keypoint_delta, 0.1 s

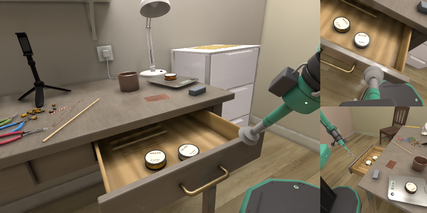R 180 219 324, -25 82 52, 59 -29 75, 40. Camera 332, -3 38 92, 100 7 0

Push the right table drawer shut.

R502542492500501499500501499
